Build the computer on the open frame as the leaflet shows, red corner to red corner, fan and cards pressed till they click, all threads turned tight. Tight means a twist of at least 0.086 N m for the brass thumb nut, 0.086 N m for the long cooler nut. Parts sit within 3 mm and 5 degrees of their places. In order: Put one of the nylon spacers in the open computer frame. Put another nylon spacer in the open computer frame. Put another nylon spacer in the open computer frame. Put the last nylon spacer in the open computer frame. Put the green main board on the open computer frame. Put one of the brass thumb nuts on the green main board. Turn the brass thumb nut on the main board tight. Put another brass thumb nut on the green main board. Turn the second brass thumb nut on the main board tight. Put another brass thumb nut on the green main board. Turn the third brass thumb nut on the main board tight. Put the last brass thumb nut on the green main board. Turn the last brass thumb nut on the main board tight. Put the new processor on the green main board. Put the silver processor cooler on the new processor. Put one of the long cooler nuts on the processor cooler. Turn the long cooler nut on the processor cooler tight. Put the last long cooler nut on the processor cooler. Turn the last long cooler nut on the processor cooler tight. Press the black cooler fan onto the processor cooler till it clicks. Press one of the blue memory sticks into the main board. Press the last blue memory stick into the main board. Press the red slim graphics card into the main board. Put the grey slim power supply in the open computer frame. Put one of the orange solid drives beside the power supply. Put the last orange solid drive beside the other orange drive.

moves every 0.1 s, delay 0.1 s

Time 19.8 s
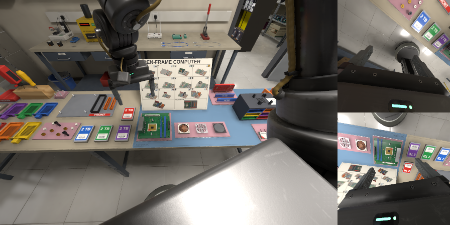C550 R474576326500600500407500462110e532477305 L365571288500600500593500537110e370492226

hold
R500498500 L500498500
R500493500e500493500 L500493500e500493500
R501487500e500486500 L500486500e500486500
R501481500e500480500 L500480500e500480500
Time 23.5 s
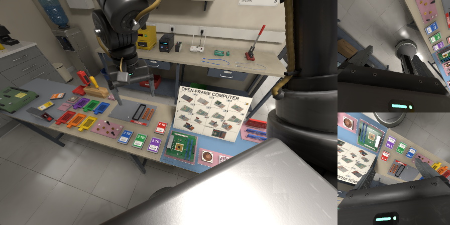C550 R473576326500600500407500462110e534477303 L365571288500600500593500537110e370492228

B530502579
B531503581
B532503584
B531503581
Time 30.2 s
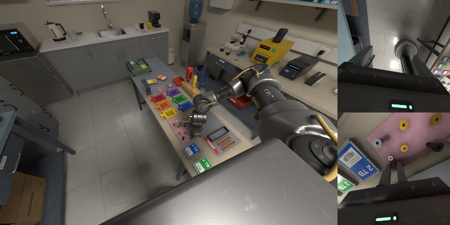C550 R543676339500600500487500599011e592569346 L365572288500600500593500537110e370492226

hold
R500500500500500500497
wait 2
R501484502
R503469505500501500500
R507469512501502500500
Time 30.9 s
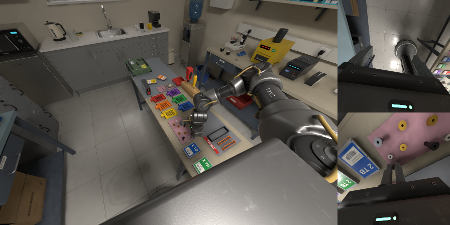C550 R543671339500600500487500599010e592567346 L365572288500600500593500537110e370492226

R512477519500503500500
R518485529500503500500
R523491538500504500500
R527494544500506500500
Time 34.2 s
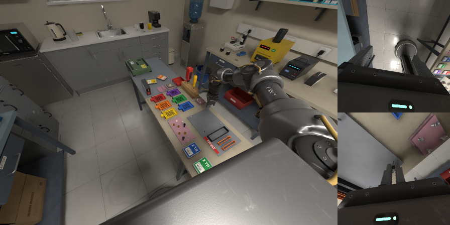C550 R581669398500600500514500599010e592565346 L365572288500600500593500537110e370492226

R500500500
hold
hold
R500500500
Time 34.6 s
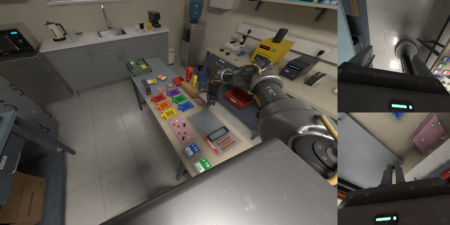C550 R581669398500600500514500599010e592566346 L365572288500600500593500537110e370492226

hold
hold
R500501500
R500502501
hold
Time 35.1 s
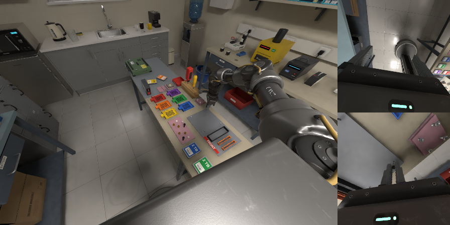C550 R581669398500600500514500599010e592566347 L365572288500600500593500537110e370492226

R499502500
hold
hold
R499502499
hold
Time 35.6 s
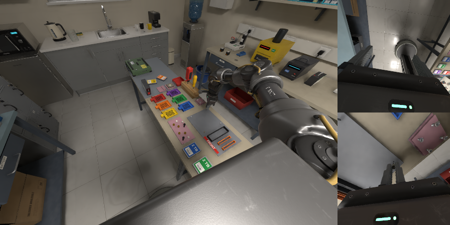C550 R580669398500600500514500599010e592566347 L365572288500600500593500537110e370492226

R500502499
hold
R501502499
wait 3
R501502500
hold
hold
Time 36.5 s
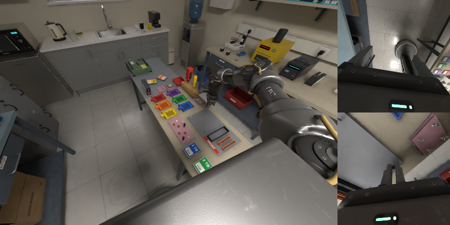C550 R580669398500600500514500599010e592566347 L365572288500600500593500537110e370492226

R501502501
hold
hold
R500502500
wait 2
R500502499
hold
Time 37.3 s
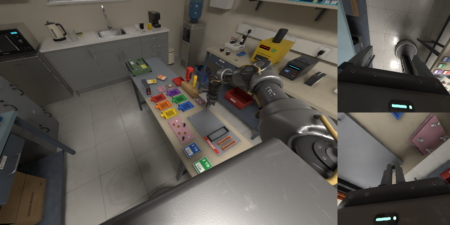C550 R580669398500600500514500599010e592566347 L365572288500600500593500537110e370492226

hold
R500502500
hold
R499502501
hold
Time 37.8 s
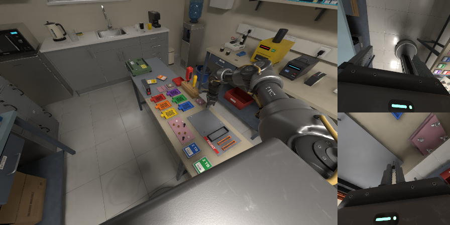C550 R580669398500600500514500599010e592566347 L365572288500600500593500537110e370492226

R499502500
R499502499
R499502498
hold
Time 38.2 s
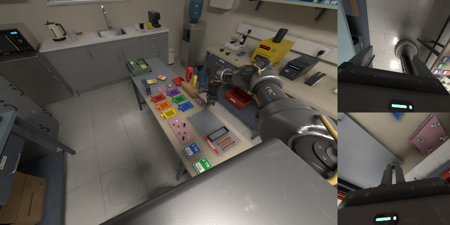C550 R580669398500600500514500599010e592566347 L365572288500600500593500537110e370492226

R501500499
R501500498
R502499498
hold
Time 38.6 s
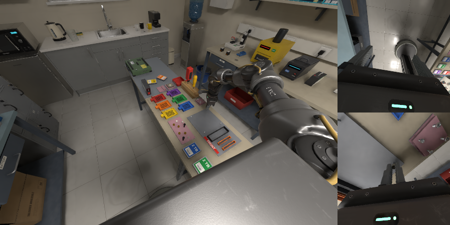C550 R580669398500600500514500599010e592566346 L365572288500600500593500537110e370492226

R503499499
hold
R503500500
hold
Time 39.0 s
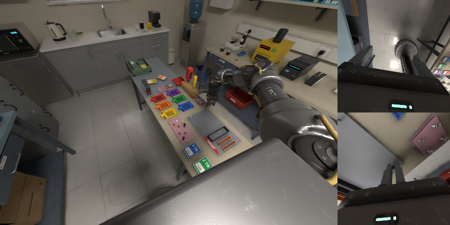C550 R580669398500600500514500599010e593566346 L365572288500600500593500537110e370492226

R503500501
R502500501
R502500501
R501500501
hold
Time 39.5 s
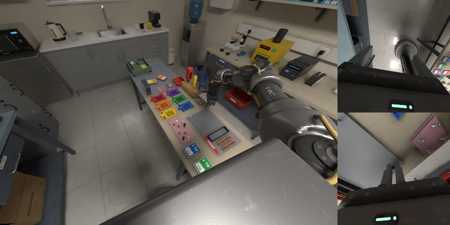C550 R580669398500600500514500599010e592566347 L365572288500600500593500537110e370492226

R500500501
R501500500
R501500499
hold
hold
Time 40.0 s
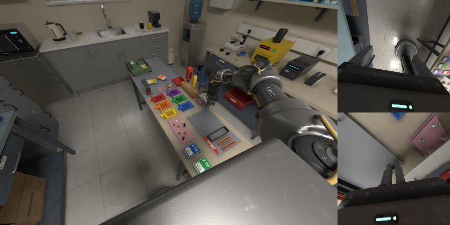C550 R580669398500600500514500599010e592566346 L365572288500600500593500537110e370492226

hold
R501501500
R500503500
R500505500
R500506500
R500506500
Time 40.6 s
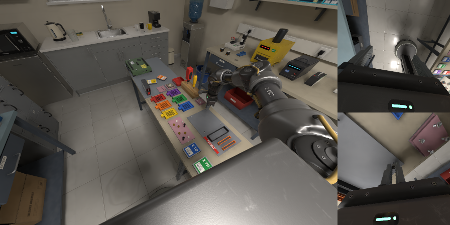C550 R580670398500600500514500599010e591567347 L365572288500600500593500537110e370492226

R500506500
R500505500
R500505499
R500506499
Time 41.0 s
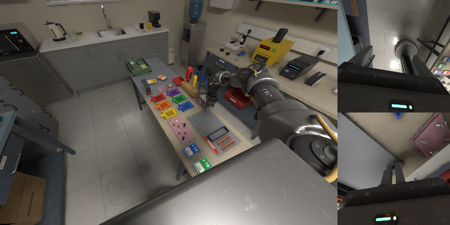C550 R580673398500600500514500599010e590569347 L365572288500600500593500537110e370492226

R500506500
R500505500
R500500500
hold
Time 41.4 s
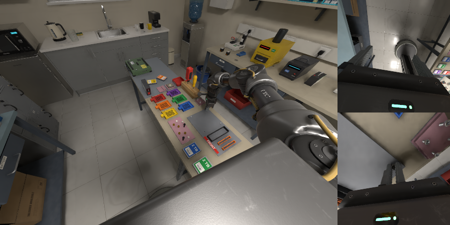C550 R580675398500600500514500599010e589570347 L365572288500600500593500537110e370492226

hold
hold
hold
hold
R500500500500500500510
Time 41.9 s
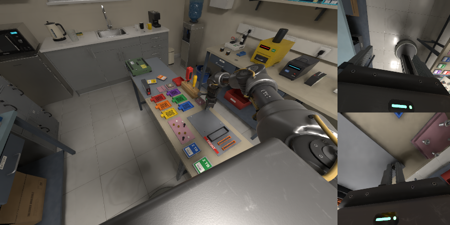C550 R580675398500600500514500599010e589570347 L365572288500600500593500537110e370492226

hold
hold
hold
R500498500
R499485499
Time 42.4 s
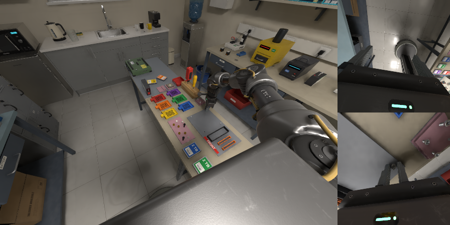C550 R580675398500600500514500599020e589570347 L365572288500600500593500537110e370492226

R498470497
R495467492
R491474486500500500506
R485483478
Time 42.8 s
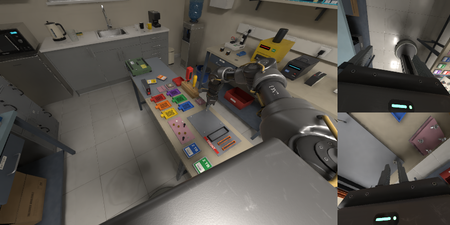C550 R579665396500600500514500599020e594562346 L365572288500600500593500537110e370492226

R479489471
R474494464
R471496460
R470497457
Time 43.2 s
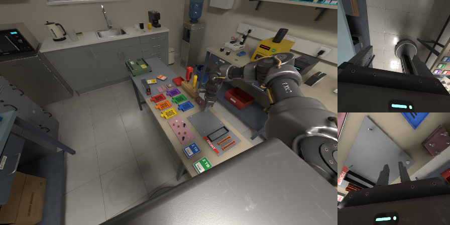C550 R570659385500600501514499599026e602557343 L365572288500600500593500537110e370492226

R469497456
R470499457
R469500456e492499504
R470500457
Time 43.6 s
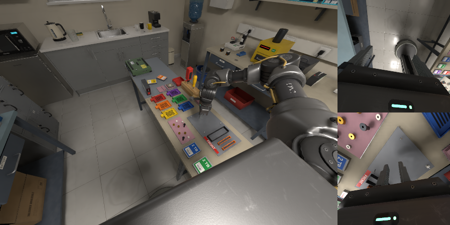C550 R557658367500600501514499599026e603558342 L365572288500600500593500537110e370492226

R471500459
R472503461
R474507463
R479510470
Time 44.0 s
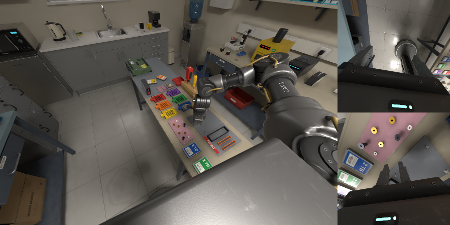C550 R544659349500600501514499599026e596559345 L365571288500600500593500537110e370492226

R483512475
R489511484
R493508491
R497504496
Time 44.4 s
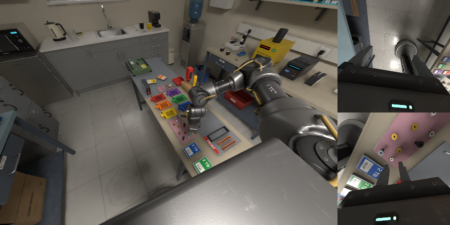C550 R537663338501600500514500599026e589563348 L365571288500600500593500537110e370492226

hold
hold
hold
R500502500
R500506500
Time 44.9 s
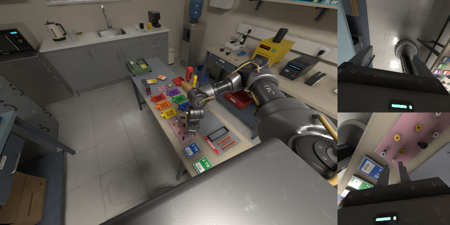C550 R536664337500600500514500599026e587564348 L365571288500600500593500537110e370492226

R501513500
R501517500
R501519499
R500519500
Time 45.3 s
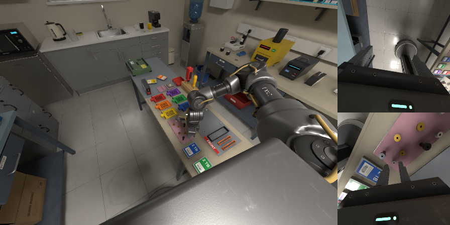C550 R536669337500600500514500599026e587568348 L365571288500600500593500537110e370492226

R500515499
R500508500
R500504500
R500501500
